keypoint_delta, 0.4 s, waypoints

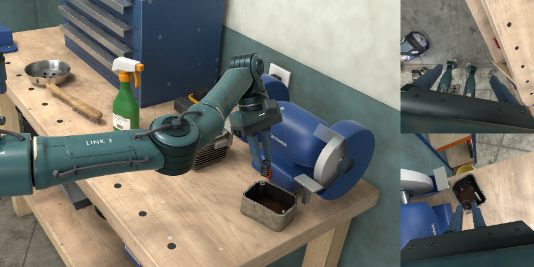R 185 596 888, 28 92 -27, -82 8 -57, 21. L -470 498 974, 0 100 0, 99 0 -15, 110. Camera 725, 4 52 85, 100 -7 0

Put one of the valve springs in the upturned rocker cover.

R508504493498501499507499501 L500500500
